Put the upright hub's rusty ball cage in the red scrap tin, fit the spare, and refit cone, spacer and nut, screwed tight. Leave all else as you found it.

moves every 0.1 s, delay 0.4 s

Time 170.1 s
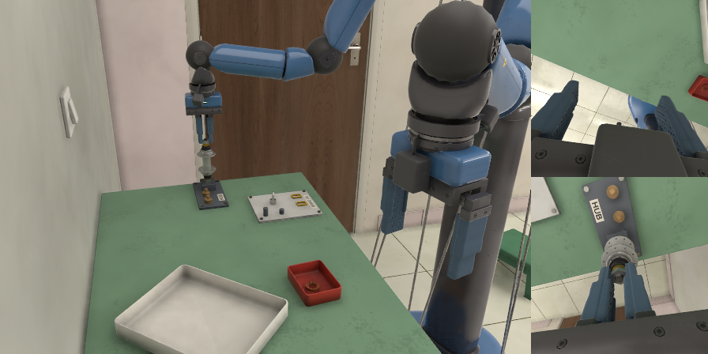C524 R460617573500600500401500489016e539559579 L546575373500600500452500588094e591540435

R500500500500504500513
hold
hold
hold
hold
hold
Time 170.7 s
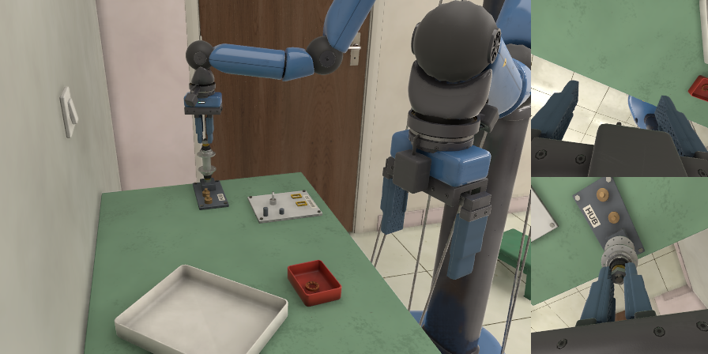C524 R460617573500600500400500504016e539559579 L546575373500600500452500588094e591540435

R501494501500501500516
R501484501
R501477500
R500476500
R500482500
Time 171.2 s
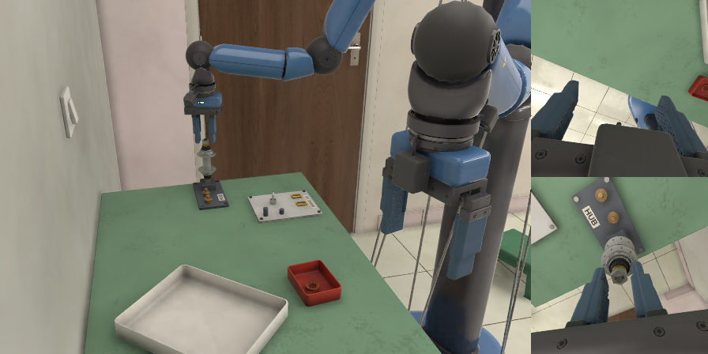C524 R460617573500600500400500506029e539559579 L546575373500600500452500588094e591540435

R500491500
hold
hold
hold
hold
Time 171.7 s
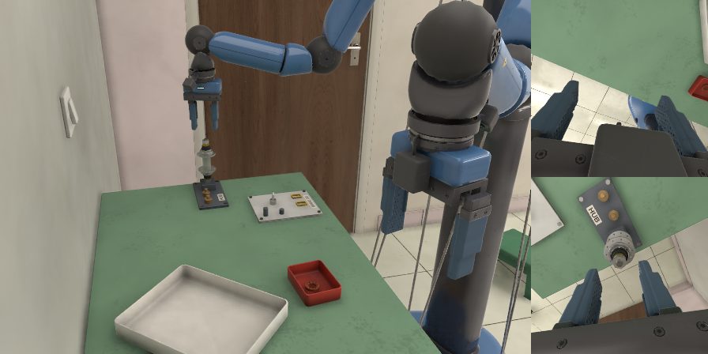C524 R460607573500600500400500507045e539559579 L546575373500600500452500588094e591540435

hold
hold
hold
hold
hold
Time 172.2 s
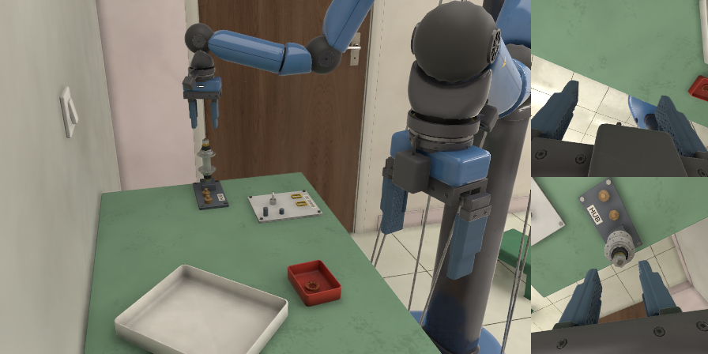C524 R460606573500600500400500507045e539559579 L546575373500600500452500588094e591540435

hold
hold
hold
hold
hold
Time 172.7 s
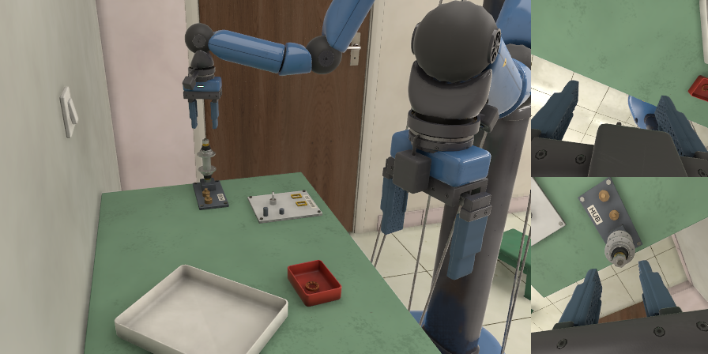C524 R460606573500600500400500507045e539559579 L546575373500600500452500588094e591540435

done
